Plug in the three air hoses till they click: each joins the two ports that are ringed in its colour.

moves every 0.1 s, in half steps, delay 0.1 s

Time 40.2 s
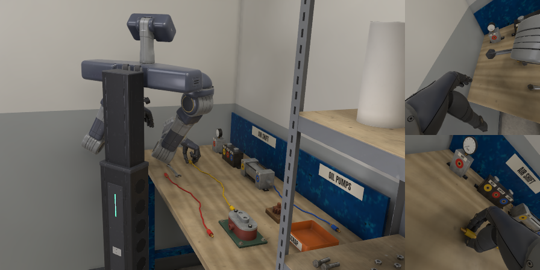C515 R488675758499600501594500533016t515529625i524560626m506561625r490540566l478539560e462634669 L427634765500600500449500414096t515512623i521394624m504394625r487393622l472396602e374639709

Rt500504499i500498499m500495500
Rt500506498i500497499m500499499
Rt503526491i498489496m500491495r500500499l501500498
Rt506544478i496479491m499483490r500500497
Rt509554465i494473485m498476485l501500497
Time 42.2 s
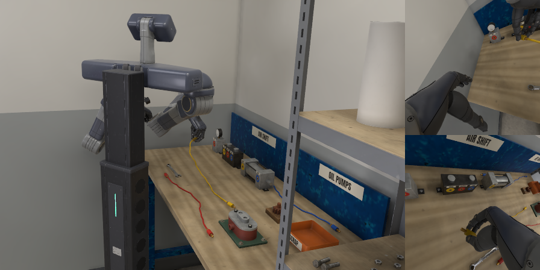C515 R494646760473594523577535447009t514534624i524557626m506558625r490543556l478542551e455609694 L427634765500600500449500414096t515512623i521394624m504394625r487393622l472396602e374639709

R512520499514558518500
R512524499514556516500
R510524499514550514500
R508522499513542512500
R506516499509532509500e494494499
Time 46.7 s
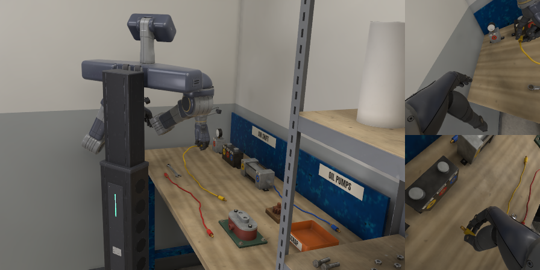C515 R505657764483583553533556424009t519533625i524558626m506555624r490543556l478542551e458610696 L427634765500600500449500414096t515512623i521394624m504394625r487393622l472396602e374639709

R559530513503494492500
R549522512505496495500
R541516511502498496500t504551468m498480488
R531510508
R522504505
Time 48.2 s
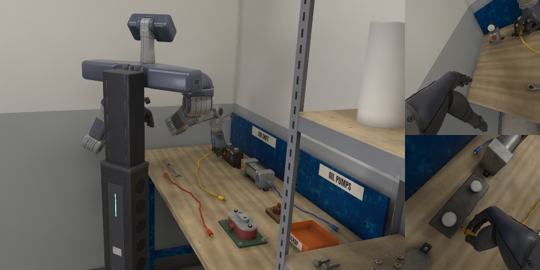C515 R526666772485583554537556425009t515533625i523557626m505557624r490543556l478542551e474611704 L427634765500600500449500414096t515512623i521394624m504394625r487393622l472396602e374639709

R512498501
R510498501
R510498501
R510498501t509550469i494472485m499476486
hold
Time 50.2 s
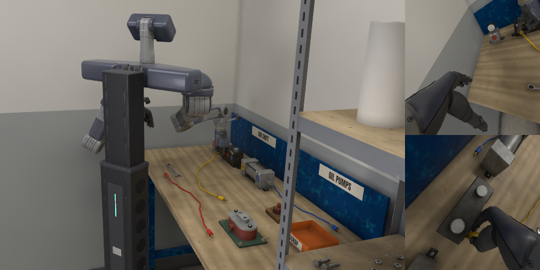C515 R529666773484583554531556423006t504534623i523550623m506561626r490543556l478542551e479609707 L427634765500600500449500414096t515512623i521394624m504394625r487393622l472396602e374639709

R503500494t508515496i498495497m500491496
Rt500499500i500501500m501500500
Rt499498499i501501499m501502500
Rt500498499i501502500m500504500
R500498496t501497500i501504500m500504500
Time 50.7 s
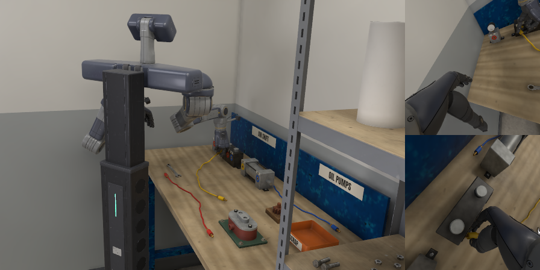C515 R530666773484583554530556423011t502531623i523552624m507562626r490543556l478542551e478609706 L427634765500600500449500414096t515512623i521394624m504394625r487393622l472396602e374639709

R495498493498500504500t507494501i501512501m500507500r500498504l501498502
R491498491497498508500t509496502i500515502m500503500r500499503l500499503e503488508
R489498491499498508500t509498501i500511501m500500499r500498507l501498506
R487498490t506501501i500503501r500500504l500499503
Ri500499500r500500504l501498503
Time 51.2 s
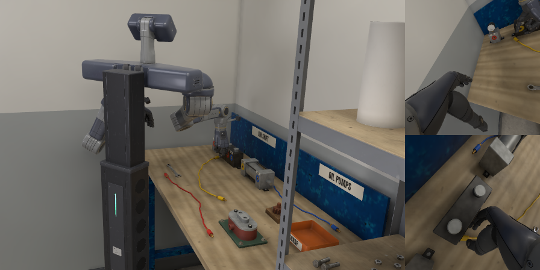C515 R528666772481583553528556422026t512526624i524567625m507567625r490541561l478540555e477608707 L427634765500600500449500414096t515512623i521394624m504394625r487393622l472396602e374639709

Rt502501500m500499500r500500502l501499503
R500498496r500500502
Rr500500502
hold
Rr500499501 Lr500502500
Rr500499501 Li501500500m501500500r500520501l501508504
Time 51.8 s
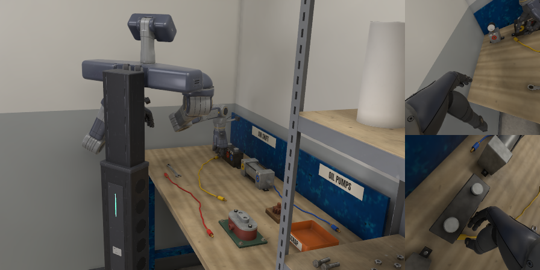C515 R527666771481583553528556422023t515528624i524566625m507566625r490541565l479539559e477608706 L427634765500600500449500414096t515512623i521394624m504394625r487393622l472396602e374639709

Li502500500r501552487l503537506
Li502500500m502500500r502562457l507561486
Rl500500501 Lr502542447l506554460
Lr502515461l505527456
Lr501502487l501504473
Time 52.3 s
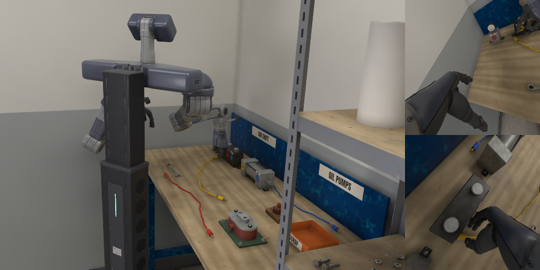C515 R527666771481583553529556422023t515528624i524566625m507566625r490540566l479539559e477608706 L427634765500600500449500414096t515512623i523394624m506394625r489460576l479461579e374639709

Lr500500498l500500491
Rt500499500i500502500m500501500 L502500500500498500500t500496501i501507501m500504500r500499497l500500495
L515500512500486500500t500488501i501515501m500512500r500499496l500500496
L529500526500474500500t500489501i500514501m500512500
R500500498m500501500 L544500539500458500500t500487500i500511500m500512500
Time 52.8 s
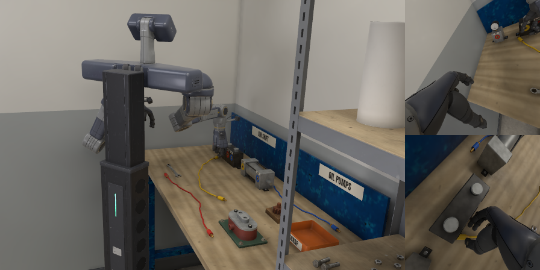C515 R527666771481583553529556422025t515527624i524567625m507567625r490540566l479539560e477608706 L430634768500600499458499409081t515502624i524408626m506404625r490460566l479461560e374638715

L554500551500444502500t500488500i500511500m500512500
L560500555502440500500t500487500i500511500m500512500
R500498496 L558500551502440500500t500487500i500511500m500512500e559468598
R499488488 L548498540502450500500t500489500i500512500m500512500
R498476482 L539496529502464498500t500490500i500505500m500511500e539468559
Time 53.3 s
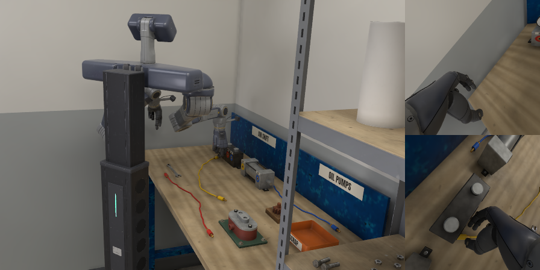C515 R527665771481583553528556422026t515527624i524567625m507568625r490540566l479539560e476608706 L444634783499600499510499400046t515484624i524424626m506422625r490460566l479461560e387631740

R498472480 L532498522502470498500t500493500i500505500m500505500e501432575
R494466483 L531500526500466500500t500498500m500504500e489392597
R471438491498498498500 L540502539500454500500t500501500i500502500m500501500e514368602
R457416491496490498500 L550500550500444500500t501490498i499507498m500507498r500500499l500500499e554370589
R469432476495472493500 L556498555500438500500t500499500i500501500m500501500r499500500l501500500e581392564
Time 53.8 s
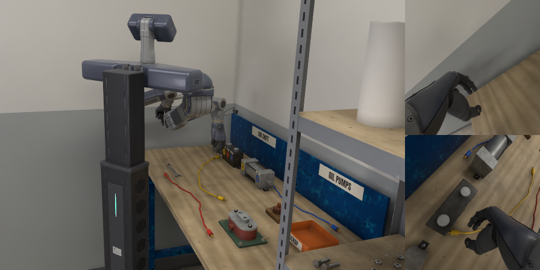C515 R521651767480584551532555423026t515527624i524568625m507568625r490540566l479539560e469605705 L455635793499600499547500412032t515477624i524431625m506430625r490460566l479461559e393603764

R491458459493452491500 L558496553502438498500t500490498i499505499m500505499r500500499l500500499e594418539
R504476452489444489500 L553496547502446498500t499503501i500497501m500497501r500500501l500500501e590440521
R506484452489442487500 L544498539502456500500e579450509
R506488452489442487500e491528477 L531500530500468500500e562458503
R505488454489442489500e482514480 L520498520500478498500e544470501
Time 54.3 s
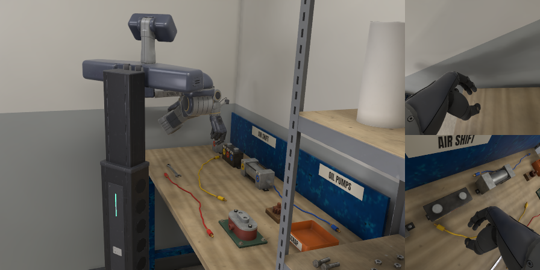C515 R520644756470589533568545442026t515527624i524568625m507568625r490540566l479539560e466609701 L467635805499600500580501441030t515475624i523431626m506430625r490460566l478461560e413588770

R503488454491442489500e482516480 L509498509502488498500e524486499
R504488452491442487500e489528473
R506488452492442485500e496534469
R504488450492442485500
R504488450498442486500
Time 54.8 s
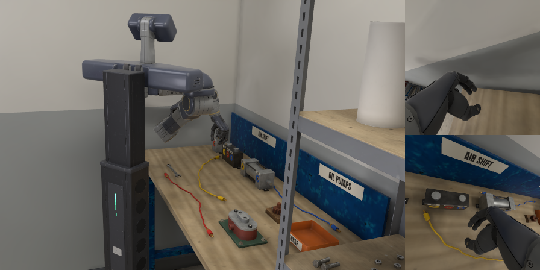C515 R521641741471596505595529489026t515527624i524568625m507568625r490540566l479539560e461619691 L469635807500600500585500447032t515476625i523430626m506429625r490460566l478461560e418584770

R504486450504442486500
R504488448506444487500
R504488448506444487500
R502488448506442487500
R502488450506442487500
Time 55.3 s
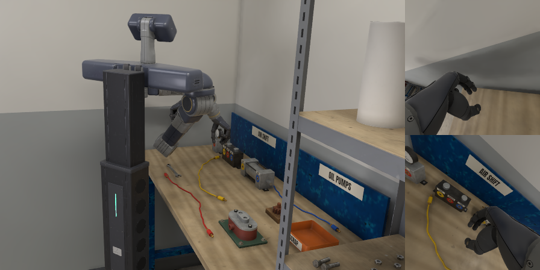C515 R523638727484599497589516543026t515527624i524568625m507568625r490540566l479539560e463631676 L469635807500600500585500447032t515476625i523430626m506429625r490460566l478461560e418584770

R504488450508442485500e522536450
R504490450508444487500
R501490454505452489500
R501492460505460491500
R502494470503468492500
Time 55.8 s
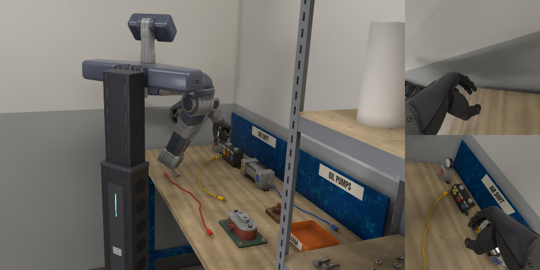C515 R524635716497600499562503578026t515527624i524568625m507568625r490540566l479539560e469639665 L469635807500600500585500447032t515476625i523430626m506429625r490460566l478461560e418584770

R500496480503478494500
R501498490502490498500
hold
hold
R498500498
